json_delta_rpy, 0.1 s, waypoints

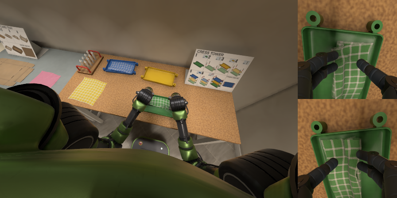R 444 -90 66, 11 0 -99, -99 3 -11, 32, tips 0 -25 145, 12 24 146, -12 24 147. L 448 99 66, 11 0 -99, 99 2 11, 32, tips 0 25 145, 12 -24 147, -12 -24 146. Base. Camera 94 14 775, 45 10 -89, 22 -97 0

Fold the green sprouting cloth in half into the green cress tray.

{"right": {"position": {"x": 17.0, "y": 2.5, "z": 4.3}, "rotation": {"roll": 0.1, "pitch": 5.3, "yaw": 0.1}, "grip": 0.26, "thumb": {"thumb_x": 0.0, "thumb_y": -0.3, "thumb_z": 0.1}, "index": {"index_x": 0.0, "index_y": -0.1, "index_z": 0.1}, "middle": {"middle_x": 0.0, "middle_y": -0.1, "middle_z": 0.0}}, "left": {"position": {"x": 14.8, "y": -0.1, "z": 3.4}, "rotation": {"roll": 0.0, "pitch": 5.2, "yaw": 0.0}, "thumb": {"thumb_x": 0.0, "thumb_y": 0.4, "thumb_z": 0.1}, "index": {"index_x": 0.0, "index_y": -0.8, "index_z": -0.3}, "middle": {"middle_x": 0.0, "middle_y": -0.3, "middle_z": 0.1}}, "base": {"forward": 0.0, "left": 0.2, "turn_left": 0.0}}
